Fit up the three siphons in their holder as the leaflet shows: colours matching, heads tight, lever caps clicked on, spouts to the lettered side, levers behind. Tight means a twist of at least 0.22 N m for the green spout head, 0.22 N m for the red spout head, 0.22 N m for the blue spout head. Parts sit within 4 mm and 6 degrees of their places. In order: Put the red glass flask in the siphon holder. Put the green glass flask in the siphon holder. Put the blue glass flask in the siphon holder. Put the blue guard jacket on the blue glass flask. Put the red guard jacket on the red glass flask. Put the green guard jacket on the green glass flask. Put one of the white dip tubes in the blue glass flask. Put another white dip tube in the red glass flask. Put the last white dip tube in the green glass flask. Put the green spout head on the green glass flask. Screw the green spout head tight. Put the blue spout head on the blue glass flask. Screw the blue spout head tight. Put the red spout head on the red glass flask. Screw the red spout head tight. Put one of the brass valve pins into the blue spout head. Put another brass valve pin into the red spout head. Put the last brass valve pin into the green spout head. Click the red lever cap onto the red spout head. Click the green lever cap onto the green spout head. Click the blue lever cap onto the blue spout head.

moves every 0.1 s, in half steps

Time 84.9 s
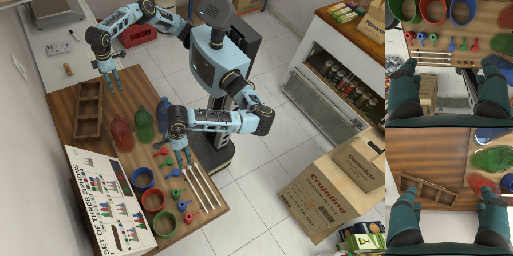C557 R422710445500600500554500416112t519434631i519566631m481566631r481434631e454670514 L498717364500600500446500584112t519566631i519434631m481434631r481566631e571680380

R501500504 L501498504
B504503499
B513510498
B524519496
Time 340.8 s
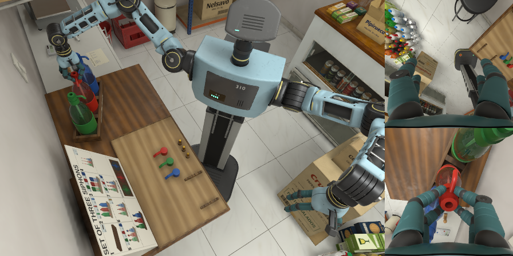C557 R378719456499600500423499437010t521488630i519514631m481512630r481488630e447642481 L598678300500600500406500533112t519566631i519434631m481434631r481566631e646641357

R500504498
R500498498
R500492500
R500488500498502500500
R500486500498478500500
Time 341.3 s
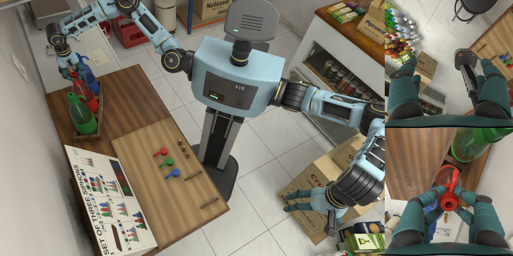C557 R377719456500600500422500437009t521488630i519514631m481512630r481488630e447642481 L598678300500600500406500533112t519566631i519434631m481434631r481566631e646641357

R502486500498446500500
R504486501498406502500
R507488503500378502500e501522518
R506490501500360500500e499528518
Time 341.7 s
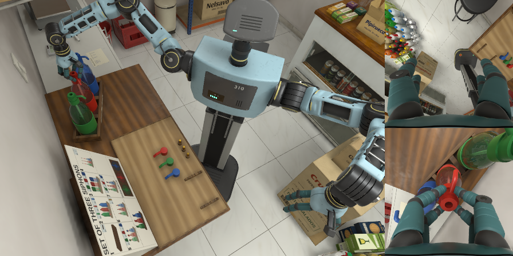C557 R377718455500600499455499410009t521488630i519514631m481512630r481488630e447644483 L598678300500600500406500533112t519566631i519434631m481434631r481566631e646641357

R504492499500356500500
R504492499500370500500
R504494499500392500500
R506498499500428500500
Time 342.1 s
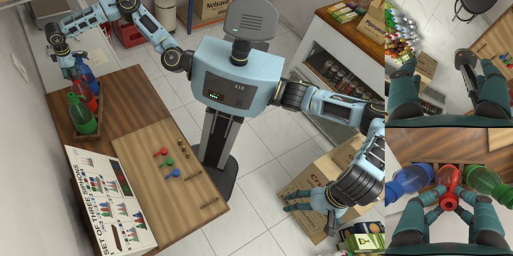C557 R377718455500600499528499404009t521489630i519514631m481512630r481488630e447648485 L598678300500600500406500533112t519566631i519434631m481434631r481566631e646641357

R506502501
hold
hold
hold
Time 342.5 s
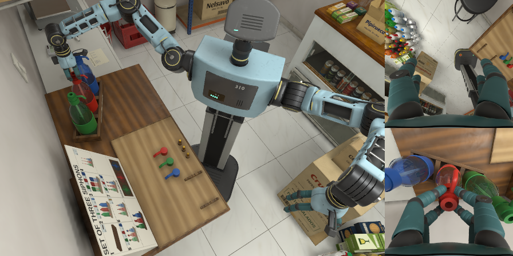C557 R377719455500600500543500410009t521489630i519514631m481512630r481488630e447648485 L598678300500600500406500533112t519566631i519434631m481434631r481566631e646641357

hold
Rt497526484i500460471m500463473
R502496502t498519490i500469481m500471482r500528482
R502494502t498503497i500489494m500492495r500508495
Rt498491501i500506500m500508501r500492501
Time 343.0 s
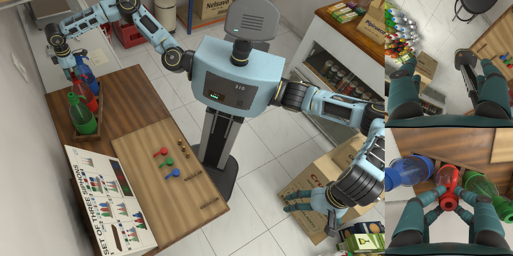C557 R377719455500600500543500410011t521487629i519514630m481512630r481488630e446648485 L598678300500600500406500533112t519566631i519434631m481434631r481566631e646641357

R504488501t498489501i500509500m500511501r500489501
R504480501t498490502i500510501m500511502r500488502
R509464503t499495501m500507501r500493501
R513448508t499501500i500501500m500501500r500499500
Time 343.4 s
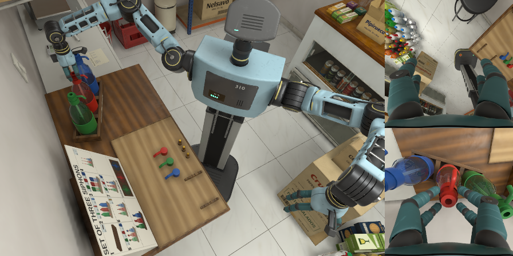C557 R378715455500600499543499410031t519477631i519524631m481523631r481477631e447648485 L598678300500600500406500533112t519566631i519434631m481434631r481566631e646641357

R538436523t500508498i500488497m500488497r500512497e538478525
R562434537t500504500i500495500m500496500r500504500e563472539
R571442544500500502500t500509497i500486495m500485495r500514495e571472544
R569454540t500499501i500501501m500501501r500499501
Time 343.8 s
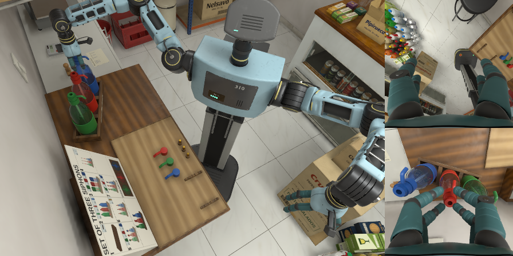C557 R386705460499600500543500410012t519485629i519513629m481513629r481487629e455643490 L598678300500600500406500533112t519566631i519434631m481434631r481566631e646641357

R547472527t500498501i500503501m500503501r500497501
hold
R509496505m500504501
hold
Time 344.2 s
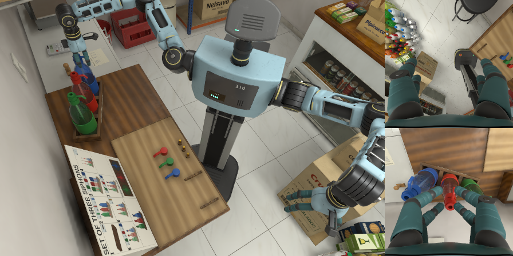C557 R390703463499600500543500410020t519482631i519518631m481518631r481482631e461641493 L598679300500600500406500533112t519566631i519434631m481434631r481566631e646641357

R502500502500500498500
hold
R505494503 L505494503
R503480504e500484500 L505482503e500484500
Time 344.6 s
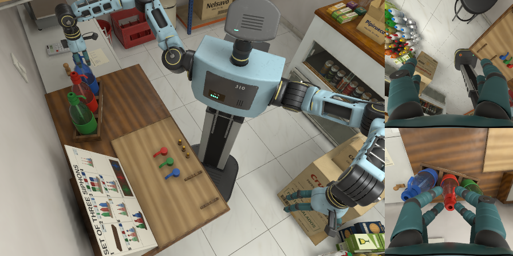C557 R391702463500600500543500410020t519481631i519518631m481518631r481482631e461641493 L598678300500600500406500533112t519566631i519434631m481434631r481566631e646641357

R502462502e500466500 L502464502e500466500
R500446502e500450500 L502446502e498450500
R500436502e500444498 L502436502e498442500
R502436502e500442498 L502436502e498442500
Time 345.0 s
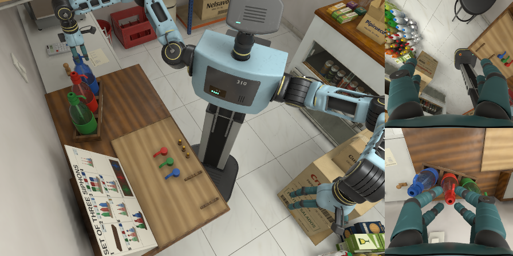C557 R390694463500600500543500410020t519481631i519518631m481518631r481482631e461635493 L598670300500600500406500533112t519566631i519434631m481434631r481566631e646634357

R502444502e500444500 L502444502e500444500
R502460502e498452500 L502460502e502454500
hold
hold
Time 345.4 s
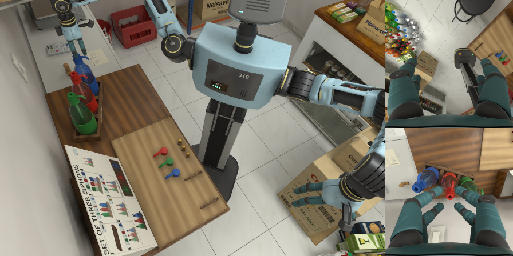C557 R390688463500600500543500410020t519481631i519518631m481518631r481482631e461627493 L598664300500600500406500533112t519566631i519434631m481434631r481566631e646626357

hold
hold
hold
B492498500
B478495500
